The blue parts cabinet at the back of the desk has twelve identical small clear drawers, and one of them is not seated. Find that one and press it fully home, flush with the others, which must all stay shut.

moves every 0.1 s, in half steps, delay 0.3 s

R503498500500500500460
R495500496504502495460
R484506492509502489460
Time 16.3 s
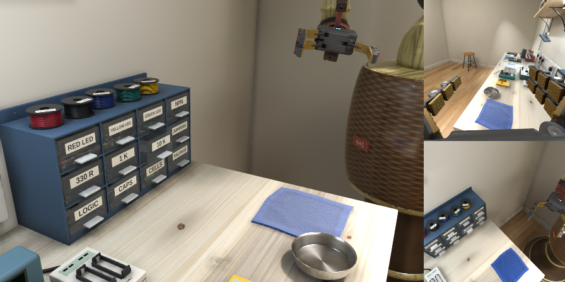C521 R563526449475506403404487524132e589418512

R471514487517504483500
R462520481521508478460
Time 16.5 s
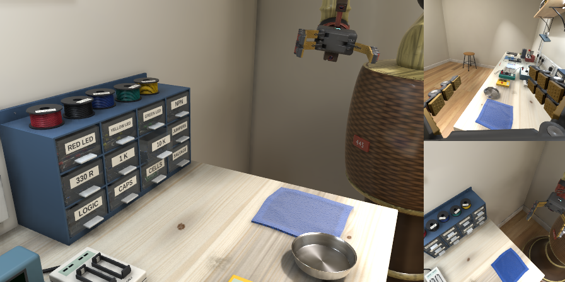C521 R563526449475507403404487524132e589418512

R456522480524510475460
R456524480526512474460
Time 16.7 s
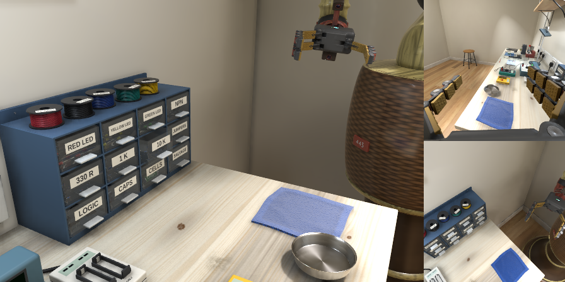C521 R560528448475512404403491524125e589416511

R456522483526514474460
R456522483524516475460
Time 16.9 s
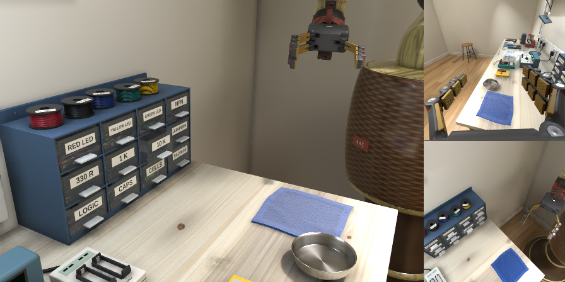C521 R555530446473522406404498527109e591413506

R454522484524518478460
R454522484524518478460
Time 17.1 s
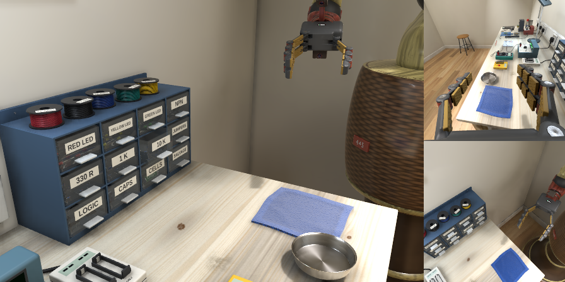C521 R550533443472534410405505531090e592409502

R454522484525520480460
R454522484525522480460
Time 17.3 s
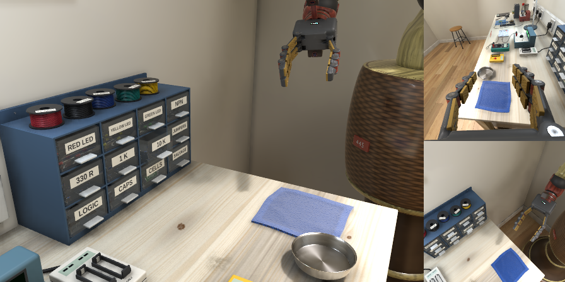C521 R545536441471544415408511537072e594406497

R456522483524524483460
R454520484524524483460
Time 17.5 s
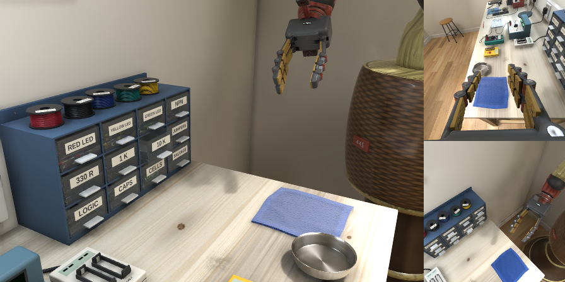C521 R540539439470553421411515544054e595403493

R455522485523526484500
R454520486522526487500
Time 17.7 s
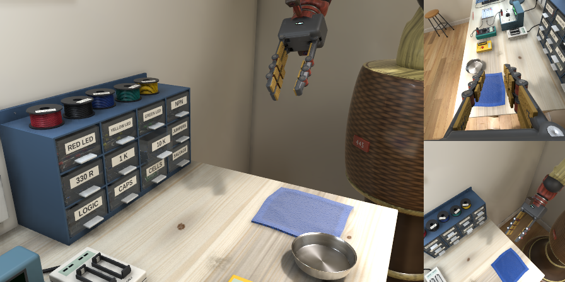C521 R534542437468563429417517553036e597401489

R455520485522528489500
R456520487522530489500
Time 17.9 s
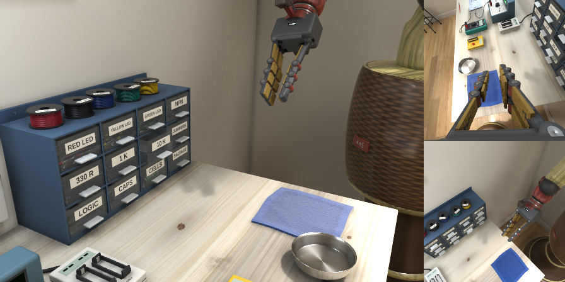C521 R529544434466571438423517561018e597400485

R455520488521530492500
R455520488520530493500
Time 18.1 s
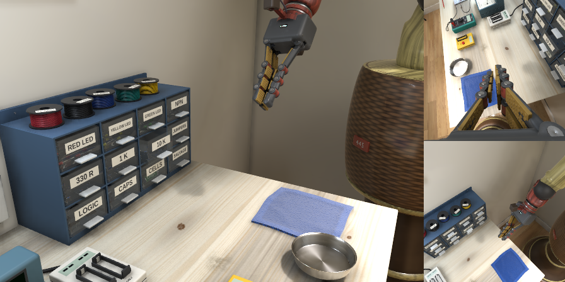C521 R524547432465577447430516570000e596400481

R457520489518532497500
R459518490517534500500
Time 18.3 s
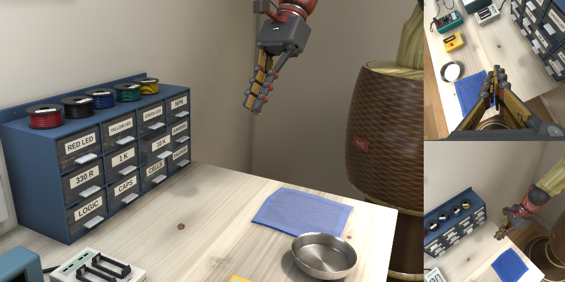C521 R519550431463583458439512578000e595400477

R463518492516534501500
R463516492513536505500
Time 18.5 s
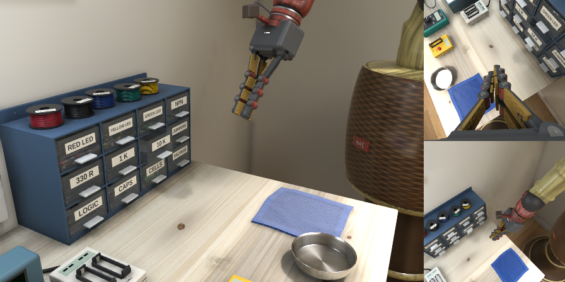C521 R514552429460586468449508585000e592401473

R462516495511536509500
R463514497509534513500
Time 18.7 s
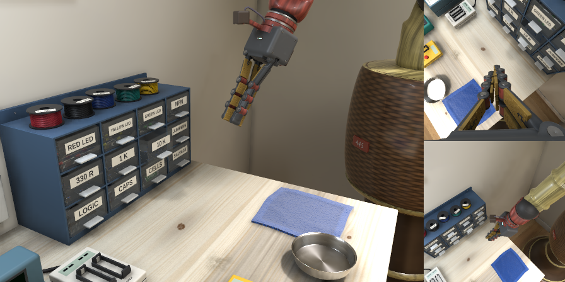C521 R509555427457588479460502592000e593406470

R463514497506534515500
R466514497506534518500
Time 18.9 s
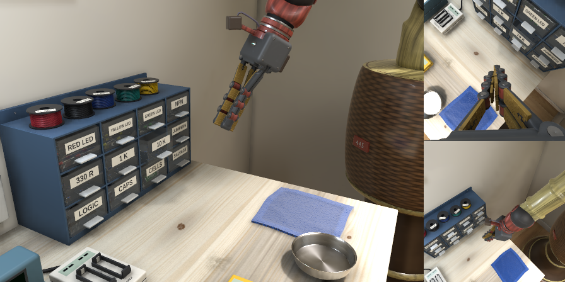C521 R505557426454588489472497596000e596413468

R470514499502532520500e494558475
R474512501502530523500
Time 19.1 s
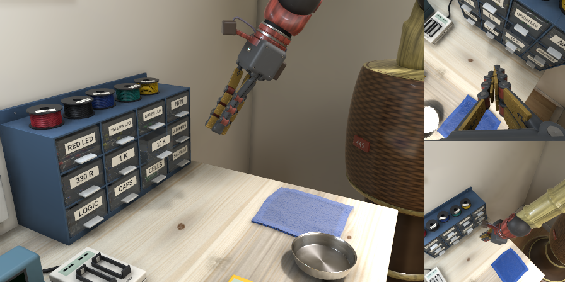C521 R502559425449586498485493599000e599421467

R478510503500530524500e484540470
R478506503497528527500e479530463
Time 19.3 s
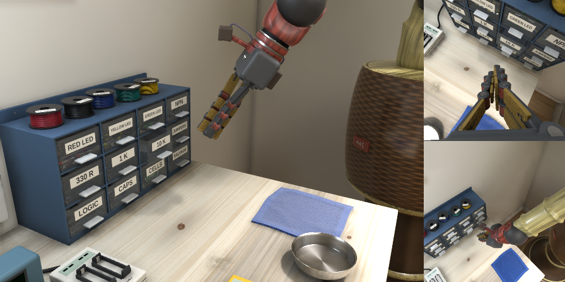C521 R498561425444583507498491600000e599428465

R481506504496524525500e478528466
R486510505495520523500e483530473
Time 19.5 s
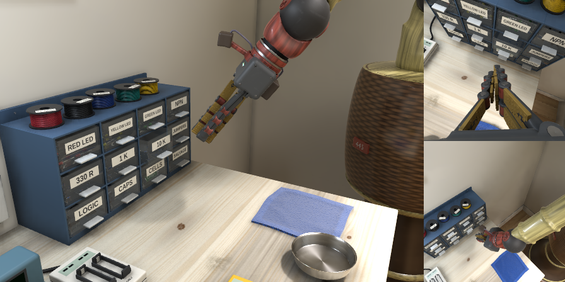C521 R495562425439578514510491599000e599434462

R492504506494516519500e488524479
R496500505496510515500e488518484
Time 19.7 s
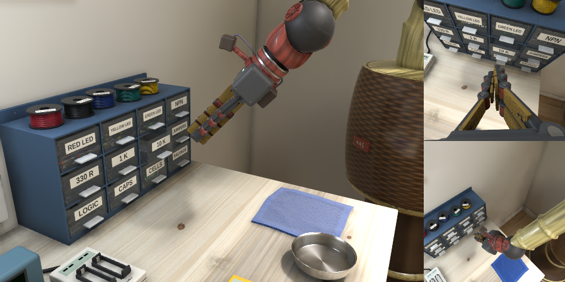C521 R493563425434573519521494598000e597436458

R498498504499506508500
hold
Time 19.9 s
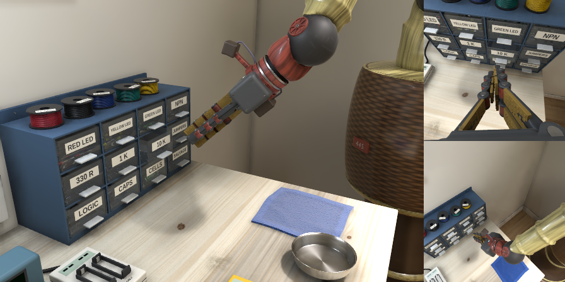C521 R491565425430568523529497596000e595439456

hold
hold
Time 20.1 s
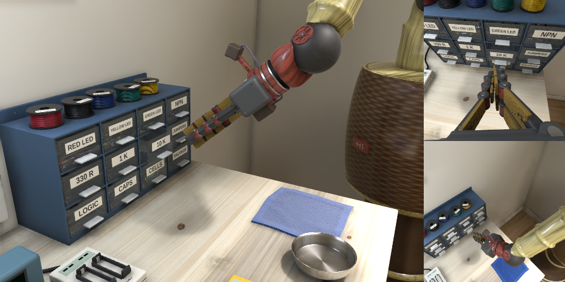C521 R491565425428565524532500595000e595440454

hold
hold
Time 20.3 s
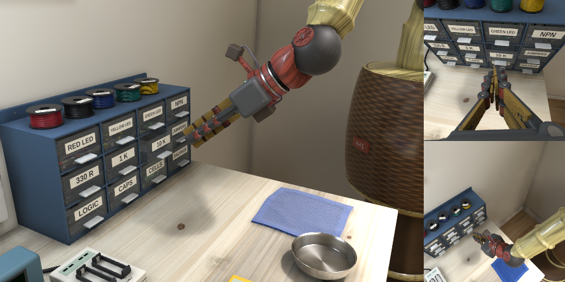C521 R491565425428564525532500595000e594441454

hold
R502494506
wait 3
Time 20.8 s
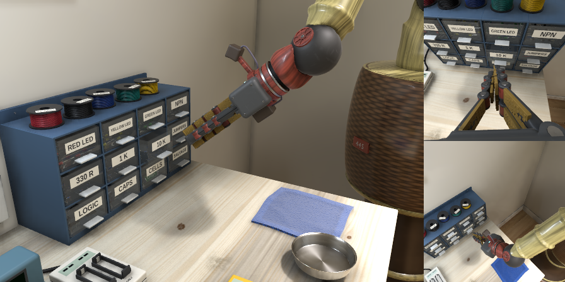C521 R491565425428564525532500595000e594441454

hold
R493506507
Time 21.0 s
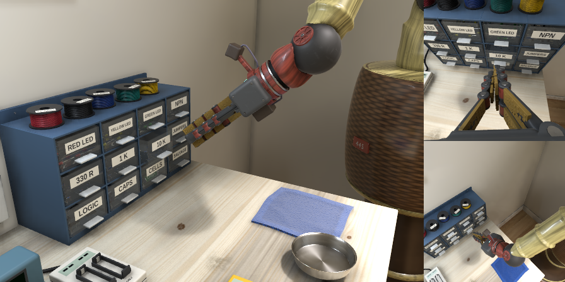C521 R491564426428564525532500595000e595440454

R485518513
R478526518
R474524519
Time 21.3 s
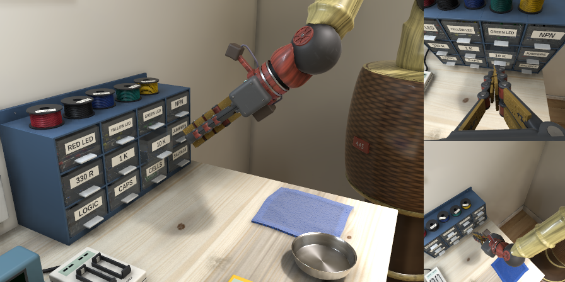C521 R491565426428564525532500595000e595441454

R471522521
R468518520
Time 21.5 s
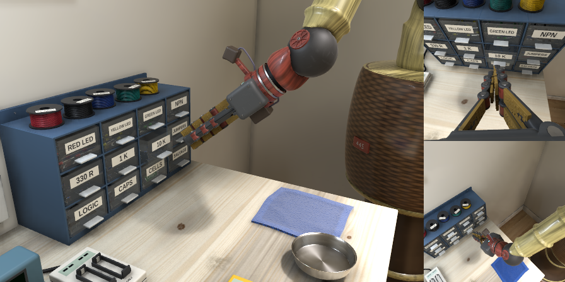C521 R489567427428565525532500595000e593442454

R471510518
R477502516
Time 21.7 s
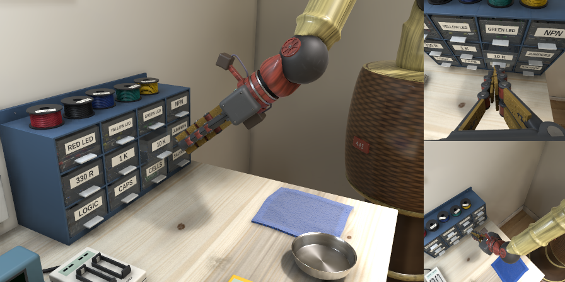C521 R486570429428565525532500595000e591445454

R485496513
R487496512
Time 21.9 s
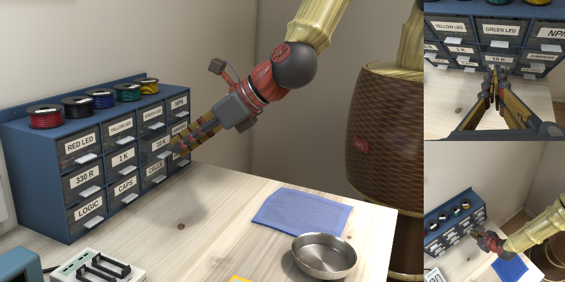C521 R483572431428565525532500595000e588447454

R487496509
R489496508
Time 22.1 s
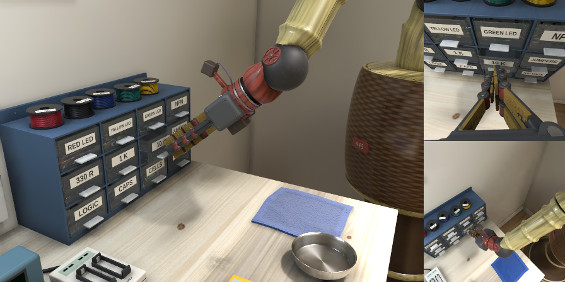C521 R480573432428565525532500595000e586448455

R489496508
R490496507
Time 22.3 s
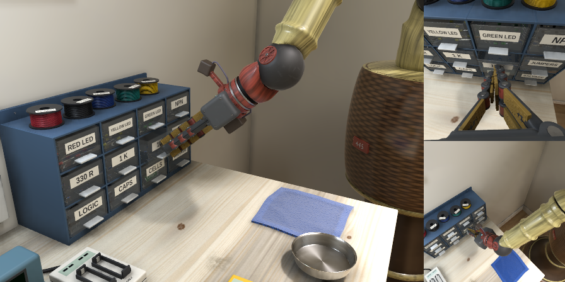C521 R478573433428564525532500595000e586448455

R492496506
R493496507
